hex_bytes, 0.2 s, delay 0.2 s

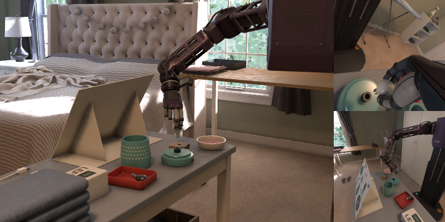R 32 383 1468, 1 100 0, 14 0 -99, 26, tips 13 19 104, 20 57 105, 5 58 105, -9 36 47, -18 35 42. Base. Camera 516, 0 22 98, 100 1 0

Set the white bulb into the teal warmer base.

80F7FD8AB8507CB800DBC800800800800800800800800800800800800800800800800800800
